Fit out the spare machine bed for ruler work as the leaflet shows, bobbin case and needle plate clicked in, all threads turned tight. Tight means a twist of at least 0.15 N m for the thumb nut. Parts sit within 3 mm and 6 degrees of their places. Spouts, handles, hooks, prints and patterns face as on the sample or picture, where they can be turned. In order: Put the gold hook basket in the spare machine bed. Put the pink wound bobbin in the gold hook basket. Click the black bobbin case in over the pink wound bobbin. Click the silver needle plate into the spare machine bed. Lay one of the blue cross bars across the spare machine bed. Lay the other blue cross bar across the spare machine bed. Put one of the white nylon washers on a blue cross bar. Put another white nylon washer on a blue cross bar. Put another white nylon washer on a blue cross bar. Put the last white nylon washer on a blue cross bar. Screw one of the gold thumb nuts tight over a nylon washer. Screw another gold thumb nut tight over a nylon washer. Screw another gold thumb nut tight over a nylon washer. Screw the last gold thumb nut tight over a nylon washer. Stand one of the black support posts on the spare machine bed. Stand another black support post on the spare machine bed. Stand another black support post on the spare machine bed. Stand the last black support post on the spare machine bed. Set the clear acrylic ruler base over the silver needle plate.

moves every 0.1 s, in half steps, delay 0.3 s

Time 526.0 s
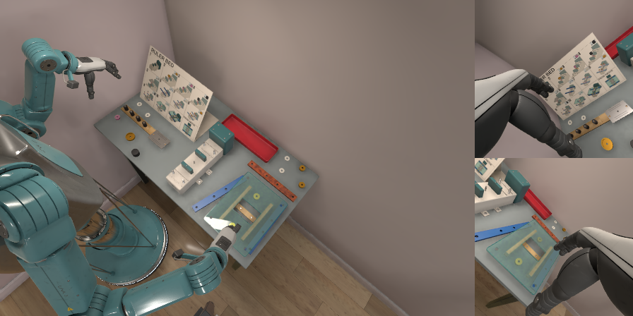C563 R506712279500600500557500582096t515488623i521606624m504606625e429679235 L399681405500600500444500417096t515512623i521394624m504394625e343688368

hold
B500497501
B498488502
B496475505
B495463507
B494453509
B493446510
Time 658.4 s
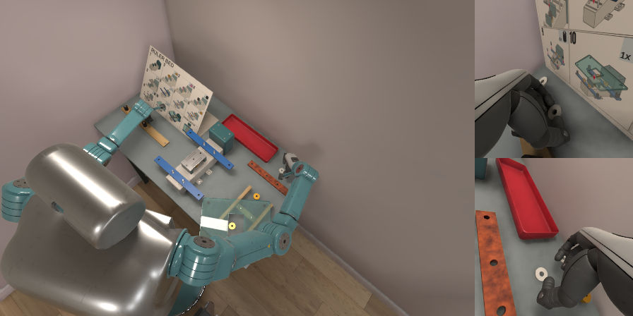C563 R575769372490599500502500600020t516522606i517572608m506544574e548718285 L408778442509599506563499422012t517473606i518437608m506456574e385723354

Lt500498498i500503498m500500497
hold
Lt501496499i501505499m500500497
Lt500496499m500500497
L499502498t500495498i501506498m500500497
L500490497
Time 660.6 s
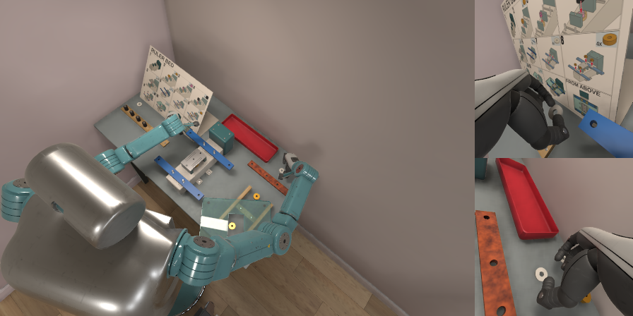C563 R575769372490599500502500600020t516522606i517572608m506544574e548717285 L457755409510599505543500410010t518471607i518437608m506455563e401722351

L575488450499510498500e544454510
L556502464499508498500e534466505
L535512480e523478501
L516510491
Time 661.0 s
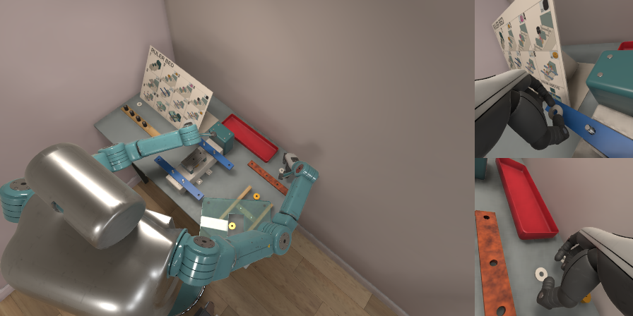C563 R575769372490599500502500600020t516522606i517572608m506544574e548717285 L474751398509599504536501407010t518471607i518437608m506455563e408714353

L505502496499502498500
hold
hold
hold
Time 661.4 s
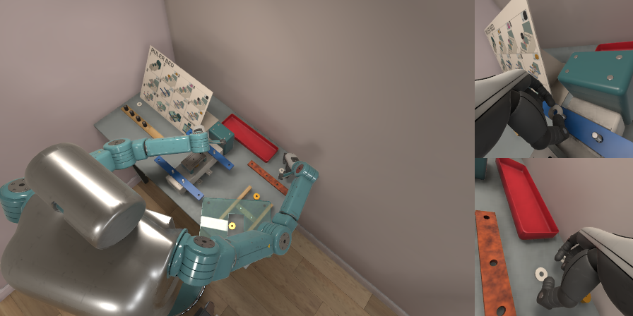C563 R575769372490599500502500600020t516522606i517572608m506544574e548717285 L482752393510599504533500406010t518471607i518437608m506455563e414709353

L500502503499500498500
L499506506496500495500e492498506
L499510506496500495500e489498508
L500512503e492500506
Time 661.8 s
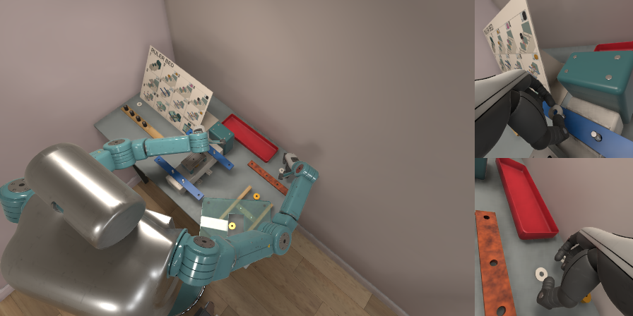C563 R575769372490599500502500600020t516522606i517572608m506544574e548717285 L482752393511599503532500405010t518471607i518437608m506455563e413709354

L502512499499500498500e496502501
R500500500 L500500500500500500500
hold
hold
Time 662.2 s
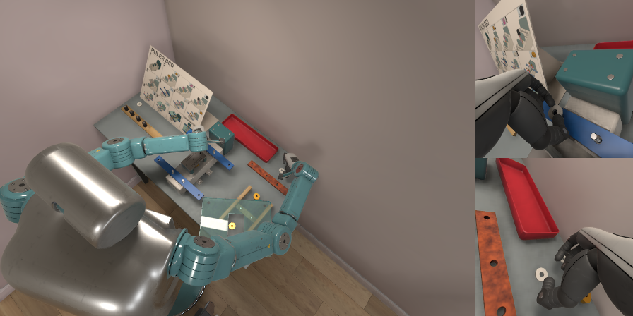C563 R575769372490599500502500600020t516522606i517572608m506544574e548718285 L482754393513599502532497405010t518471607i518437608m506455563e412709355

hold
hold
L500500500
hold
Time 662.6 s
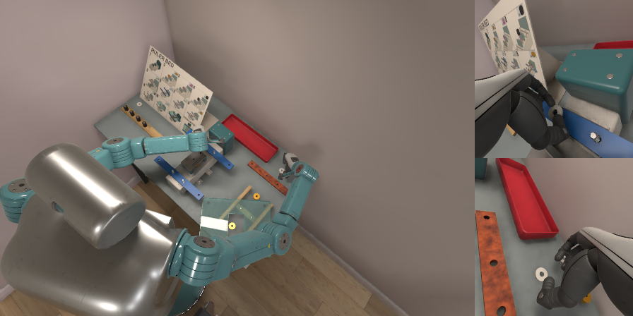C563 R575769372490599500502500600020t516522606i517572608m506544574e548718285 L482754393513599502532497405010t518471607i518437608m506455563e412709355

L502498499499500498500
L502496499
L500496500500500497500
hold
hold
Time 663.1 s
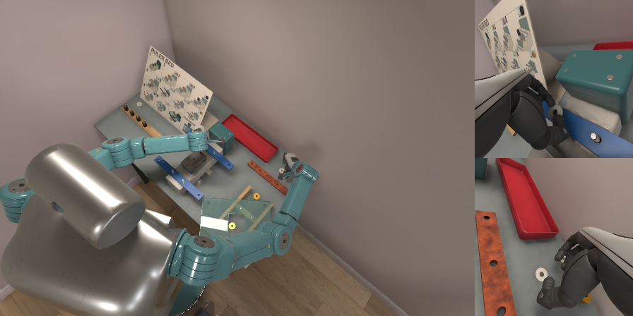C563 R575769372490599500502500600020t516522606i517572608m506544574e548718285 L483753393514599501532497405010t518471607i518437608m506455563e412709355

hold
Le498492507
L499504498
L499506498
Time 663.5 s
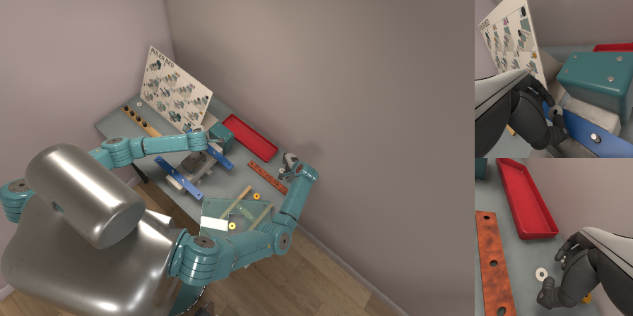C563 R575769372490599500502500600020t516522606i517572608m506544574e548718285 L483753393515599502532497405010t518471607i518437608m506455563e411709355

L500510500e496496505
L500512500e496494505
L500512500
L500512500
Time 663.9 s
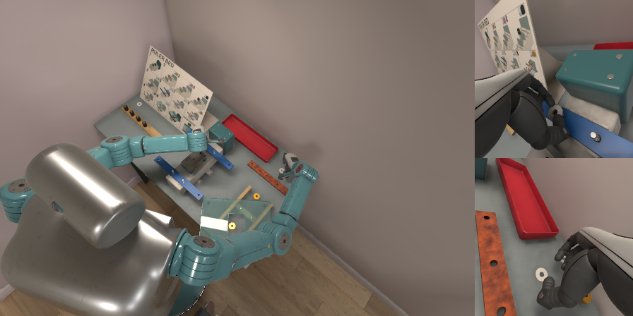C563 R575769372490599500502500600020t516522606i517572608m506544574e548718285 L483754393515599502532497405010t518471607i518437608m506455563e411708356

L500512500
L500510500e498498501
L500512500e498496504
L500510500e498498501
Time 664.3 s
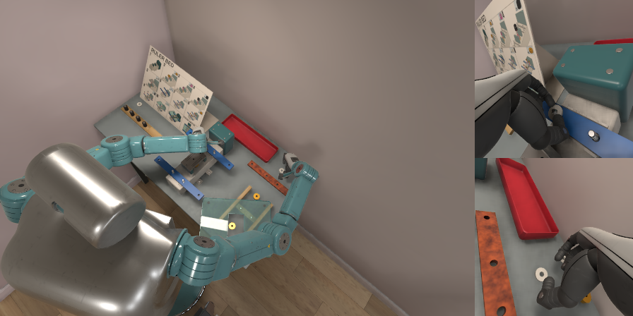C563 R575769372490599500502500600020t516522606i517572608m506544574e548718285 L482757393515599502532497405010t518471607i518437608m506455563e411708356

L500508500e497500500
hold
L500500500
hold
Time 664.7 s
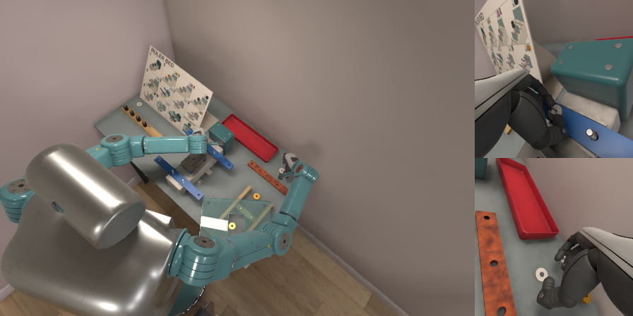C563 R575769372490599500502500600020t516522606i517572608m506544574e548718285 L483758393515599502532497405010t518471607i518437608m506455563e411708356

hold
hold
hold
hold
R500514503
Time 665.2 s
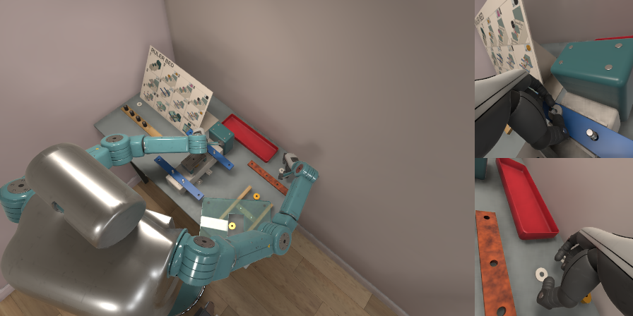C563 R575769372490599500502500600020t516522606i517572608m506544574e548718285 L482758393515599502532497405010t518471607i518437608m506455563e411708357

R500528503 Lt498496497
R497538502
R496536501
R496530501
R500522500
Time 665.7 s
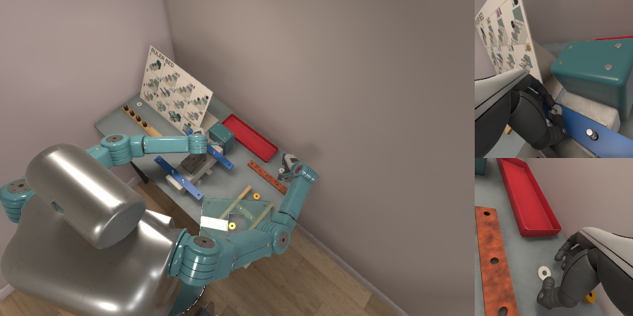C563 R575773372490599500502501600020t516522606i517572608m506544574e547718286 L483758393515599502532497405010t517471607i518437608m506455563e411708356

R500512500
hold
Ri499501500
hold
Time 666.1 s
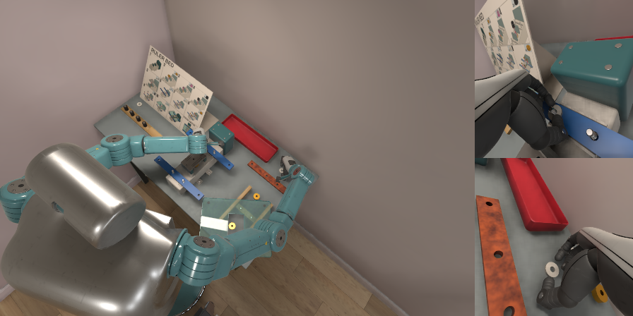C563 R574778372490599500502500600020t517522606i517571607m506544574e545720288 L482758393515599502532497405010t517471607i518437609m506455563e411708356

hold
Rt501505501i501496501 Lt500498499i501504498
Lt500499500i500501500
Ri501495500 Lt500501500i500499500
Rt500503500i500495500 Lt500502500i500498500
Ri500495500 Lt500503500i500497500
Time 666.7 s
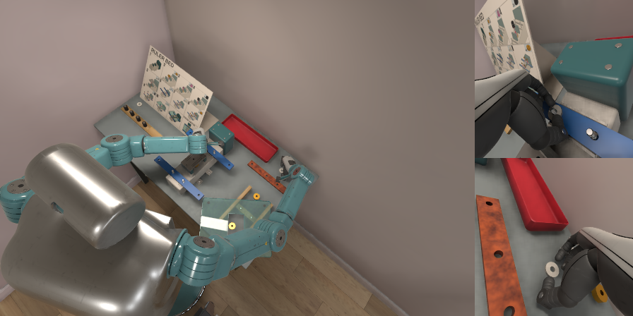C563 R574778372490599500502500600018t517524606i517570607m506544574e545720288 L482758393515599502532497405010t517471607i518437609m506455563e411708356

Rt500502500i500495500 Lt499504500i499495500m500500501
Rt500503500i500495500 Lt500507499i499492499m500501505
Rt500504500i500495500 Lt500505500i499492499m500502507
Rt500500499i500499500 Lm500501508
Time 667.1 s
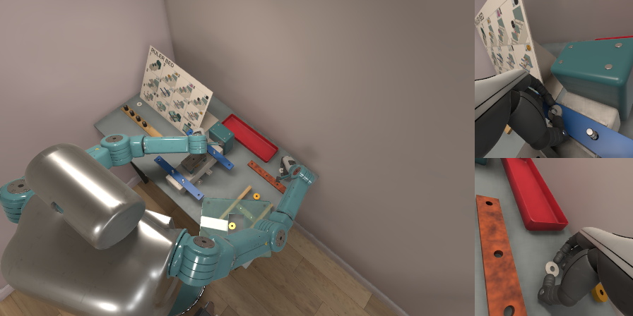C563 R574778372490599500502500600011t517527606i518563608m506544574e545720288 L482758393515599502532497405014t517474607i518434608m506455563e411708356

Rt500502499i500498499m500500499 Li499499500m500500506
Rt500503499m500500497 Li500501500m500499504
Ri501497499
Rt501504499i501495499m500500497 L500492500
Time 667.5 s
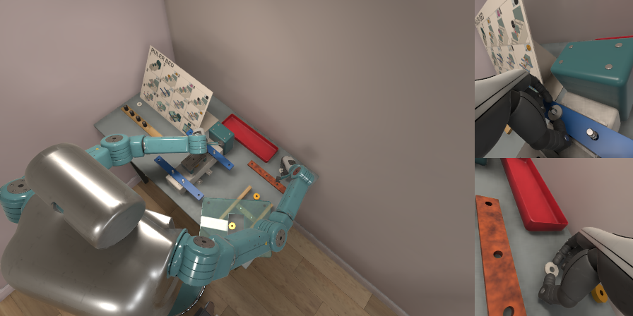C563 R574778372490599500502500600010t517527606i518562607m506544574e545720288 L482758393515599502532497405022t517478607i517427608m506457572e411708356

Ri501494498m500500497 L500476500m500500501e495480514
L490464510500500497500e483466527
Rt500504498m500500497 L472464523500498497500e464466536
R497498500 L448474538502496496500e443480537
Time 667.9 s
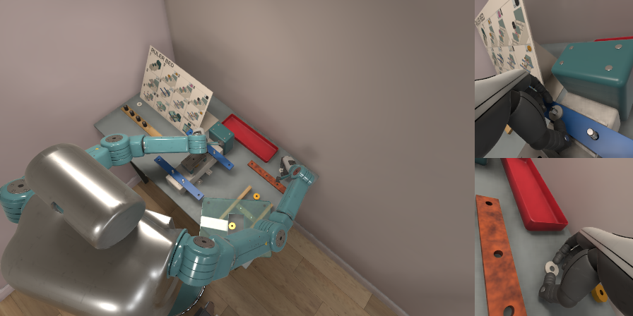C563 R574778372490599500502500600009t518529607i518563608m506544570e545720288 L482756393515599502532497405022t517479607i517428608m506456574e411706358

R496484498500498500500m500500497 L428484550502496493500e424494536
R484470495500494500500t500503498m500500497 L415492560502496493500e411500531
R459464488500488500500t500501499i501496498m500500497 L409500562502496493500
R432462485500482500500t499500499m500501499 L408506565502494493500
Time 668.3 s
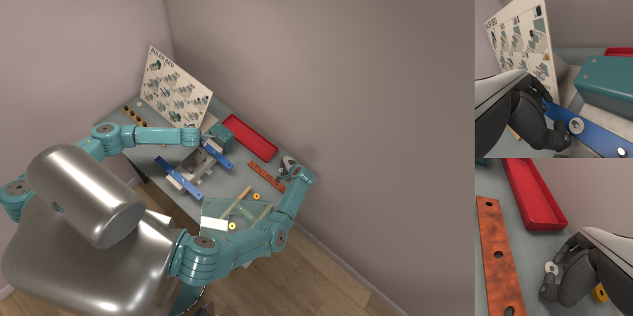C563 R574777372490599500501500600009t518529607i518563608m506544567e545720287 L473750400518598504534497406022t517479607i517428608m506456574e400702365

R414462484501478502500t499501499 L408508565502494493500
R402462485500478503500 L410510563502494493500
R396462487498476501500t500503498i501495498 L410512563505496494500
R395462492498476501500m500500499 L410516563505496494500
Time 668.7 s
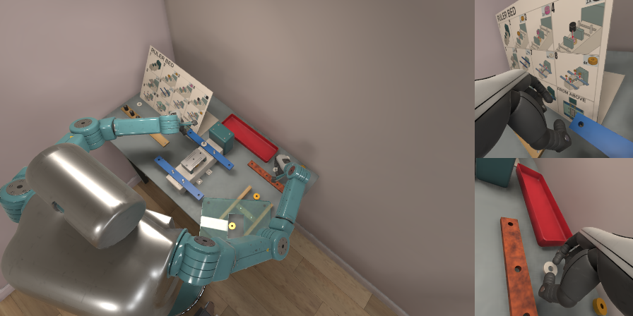C563 R564770370490600499492500600009t518529607i518562608m506544565e547721281 L456750412522597506537497407022t517479607i517428608m506456574e385702368

R396462497500474503500t500504498 L410518563505494494500
R396462504500474503500i501493497m500500498 L410518563504494492500
R397464508500476500500 L410520563504494492500e444494491
R397464516500476500500 L410522563505494494500
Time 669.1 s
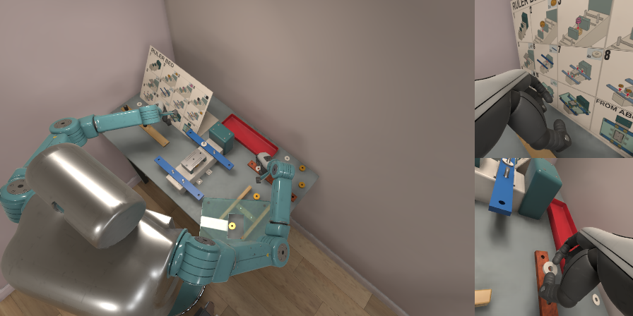C563 R539761367490599497472500596009t518529607i519563608m506545564e546723276 L435753427527596510540498409022t517479607i517428608m506456574e365704368

R397466521500476503500t500504497 L412524562505496494500
R400466529500476503500 L413528561504496492500
R403470537500476500500t499502498i500495498 L413530561504494492500
R411476545500476500500t499500498i500497498m500500501 L417532559505494494500
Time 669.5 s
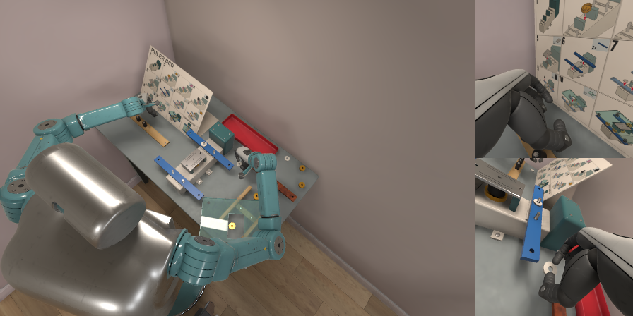C563 R518753370491599495456500590009t518529607i519562608m506545563e543724284 L416758441532594514544499410022t517479607i517428608m506456574e355703365

R425488550501478502500m500500502 L426536552504496495500e499502498
R445504543501484502500m500500503 L442538540505496496500e507502500
R468520528500490500500t500501499 L463534527505496496500e513508501
R486522515500494500500 L481528514
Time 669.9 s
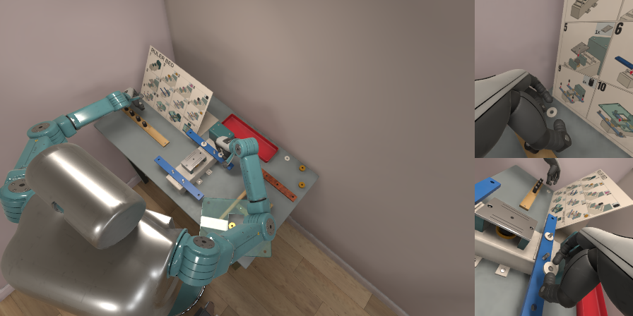C563 R499748379492599493441500581010t517529606i518562608m506545564e535723299 L399765453536592517547498412022t517479607i517428608m506456574e352704364

L492512506
R501502502
R502500499
hold
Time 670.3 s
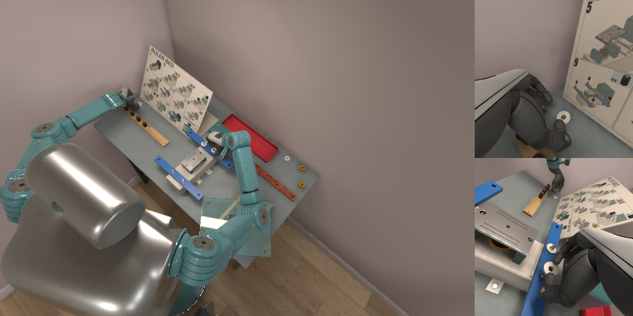C563 R494752383492599493437501578010t518528606i518562608m506545566e531723303 L394770457537591520548499412022t517479607i517428608m506456574e354705364

hold
R501504502497500502500
R504508502495500504500
R504510502
R500512500498500501500
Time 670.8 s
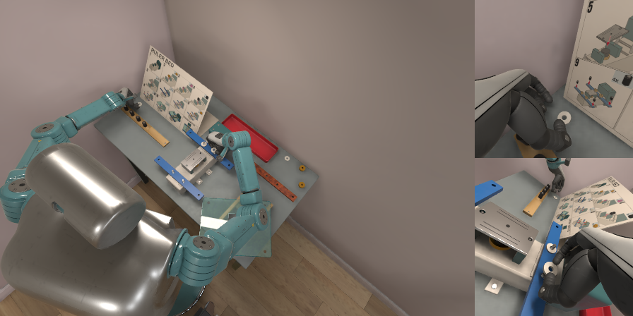C563 R495752383492599493437500578010t518528606i518562608m506545566e531723303 L393770457537591520548500412022t517479607i517428608m506456574e354706364

R499512498
R500512500
R500512500
R500512500
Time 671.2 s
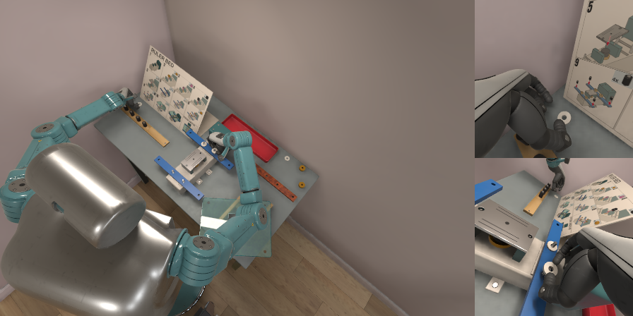C563 R495754383490599490437501578010t518528606i518562608m506545566e531724303 L393770457537591520548500412022t517479607i517428608m506456574e354706364

R500512500
R500512500
R500514500
hold
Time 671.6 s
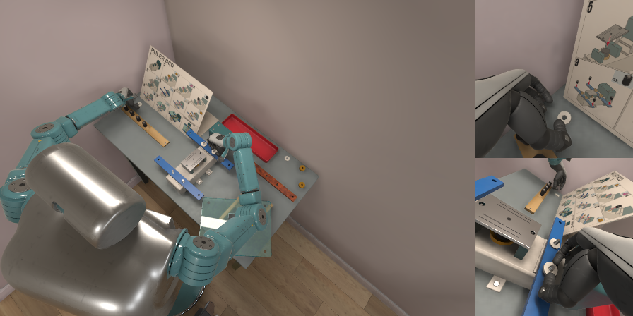C563 R495756383490599490437501578010t518528606i518562608m506545566e530724303 L393770457537591520548500412022t517479607i517428608m506456574e354706364

Rm500499501
R500500500t499502499i500496499
Rm500500499
hold
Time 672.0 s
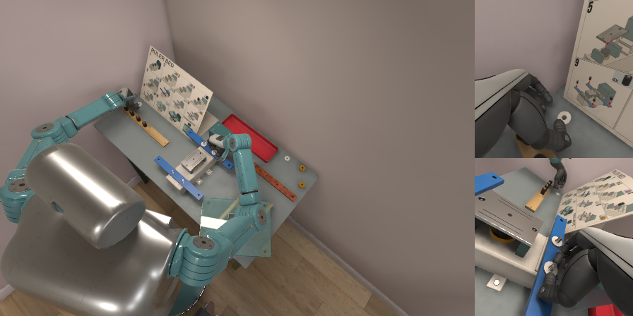C563 R495758383490599491437501578010t518528606i518562607m506545566e530725302 L393770457537591520548500412022t517479607i517428608m506456574e354705364

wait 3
Rt500501499i501497499 L505520504
Rm500500501 L508538507
L512542509
L510532507
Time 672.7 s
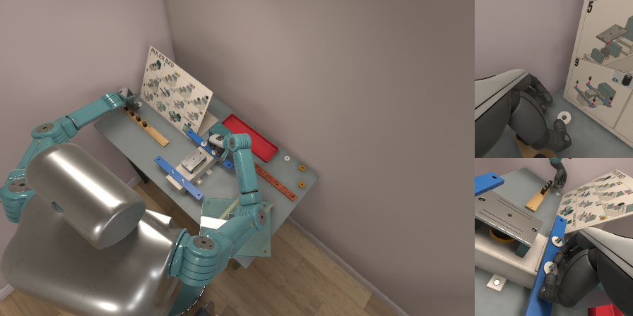C563 R495758383490599491437501578009t517529607i518562608m506544565e530725302 L393770457537591520548500412022t517479607i517428608m506456574e356706364

Rt499502499i500496499 L507518502
Rt499501499i500497499 L503506500
hold
hold
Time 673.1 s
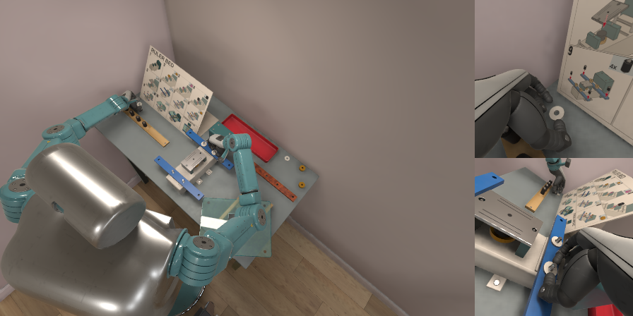C563 R495758383490599490437501578010t518529607i518562608m506544566e530725302 L395777459537591520548499412022t517479607i517428608m506456574e362708365

Ri500498499 Lt500495500i500505500
Rt500501500i500500501
Rt500499500i500501500 Li501505500
Rt500498500i500502500 Lt500497500i500505500
Rt500497501i500503500 Li500505500
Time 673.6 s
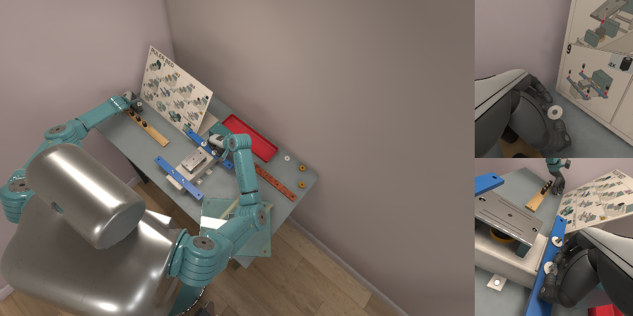C563 R495758383490599491437501578010t517528607i518562608m506544566e530725302 L396778459537591520548499412019t517477606i517430607m506456574e363709365

Rt500496500i500503500 Lt500498500i500505500
Rt499494500i499508500m500499503 Lt500497500i500505500
Rm500499505 Lt500496500i500505500
Rt500498500m500500506 Lt500499499i500501499
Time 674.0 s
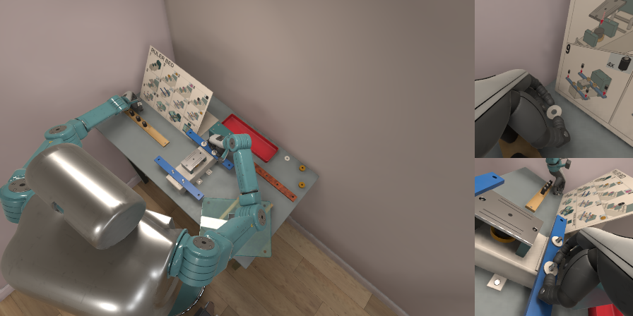C563 R495758383490599490437501578012t517527607i518564608m506544566e530725302 L396778459537591520548499412013t517474606i518435608m506456574e363709365

Rm500500505 Lt500497498i501503498m500500498
Lt500495498i501505497m500500497
Rm500500502 Lm500500497
R500492500 Lm500500497
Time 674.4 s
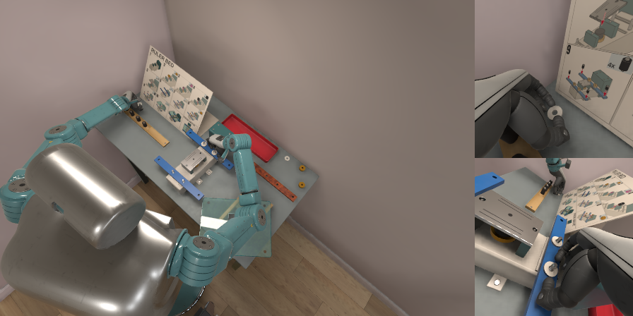C563 R495758383490599490437501578021t517521607i517572608m506544571e530725302 L396778459537591520548500412011t518473607i518437608m506456574e363709365

R500476500 Lm500500497
R502460499498510501500 Lm500500497
R505448496497526502500
R516446491498540504500 L496496498m500500497
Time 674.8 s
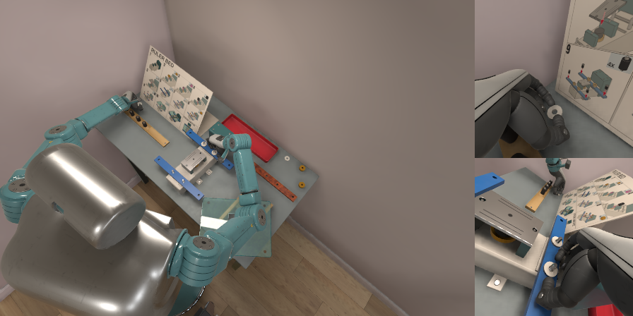C563 R495757383490599491437501578021t517522607i517572608m506544574e530724303 L396778459537591520548500412011t518472607i518436608m506456570e363709365

R531448482498546504500 L491482494
R547460476498550507500 L495460484500504500500t499497498m500500497
R560478473498552507500 L506444464501510502500t499499498i501504498m500500497
R568498475498552507500 L519440444500514503500t499500499i501503499m500499499
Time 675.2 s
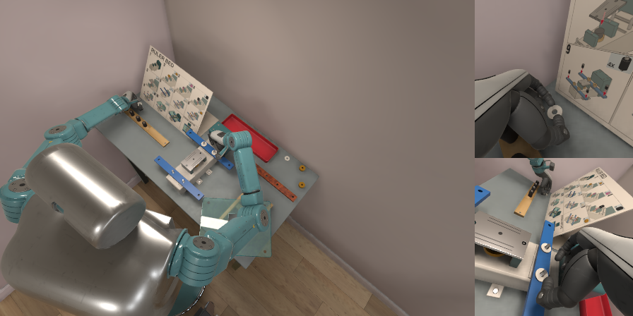C563 R497746382486599492455501589021t517522607i517572608m506544574e534724299 L395777459537591520548499412010t518472607i518436608m506456567e360708364

R572508480499550506500 L531446428498516501500t499499498i501504498e430476482
R573516484499550506500 L543454416498518501500t499498499
R571522488502550506500 L547462411498518501500i500504498
R571524492502552506500 L549468412498518501500t500497499i501505498m500500499
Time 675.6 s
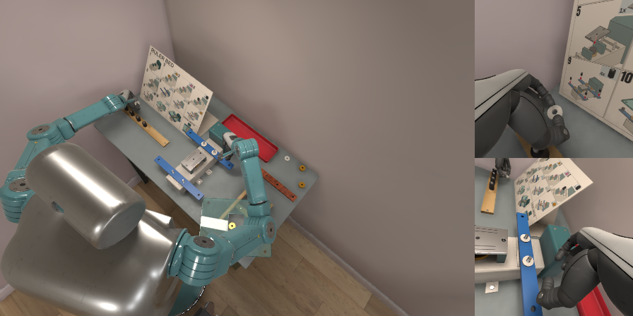C563 R508742377480598496486501599021t517522607i517572608m506544574e538725292 L397767452537591518543501410011t518472606i518436608m506456564e349706362

R569526496501552504500 L551472411498518501500t500496498
R569528496501550504500 L554476411497518502500i501506497m500500498
R569528499504550505500 L554478411497518502500e490494497
R568528502504550505500 L555482410498518501500e496496498
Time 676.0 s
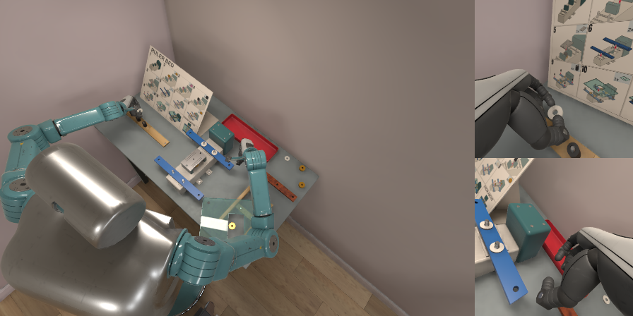C563 R523746375475597505523500597021t517522607i517572608m506544574e540728282 L406759434538592513532501405011t518472607i518437608m506455564e339703358

R567528503504552505500 L554482411498518501500
R566528506504552502500 L554484411498518501500t499497498i501505498
R566530509504550502500 L554486411498518501500t499499498i501503498
R566528509504550502500 L555488410500518503500t499500499i501503499m500500502
